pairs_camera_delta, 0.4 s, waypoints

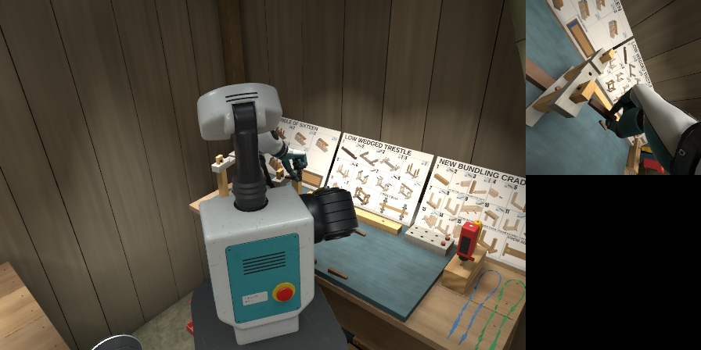R 133 8 1462, 37 89 27, 56 -45 70, 0, tips 15 37 124, 16 58 125, 7 45 63, -10 43 56, -22 41 51. Base. Camera 960, -7 -88 -47

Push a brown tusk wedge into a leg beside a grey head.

position x=-9 y=-1 z=+6 rotation rx=+0.2 ry=-0.2 rz=-0.4 grip=-1 thumb thumb_x=+1 thumb_y=+14 thumb_z=-5 index index_x=+2 index_y=-13 index_z=-5 middle middle_x=+0 middle_y=+0 middle_z=+0 ring ring_x=+0 ring_y=+0 ring_z=+0 little little_x=+1 little_y=-1 little_z=+0 | base forward=+0 left=+0 turn_left=+0.0
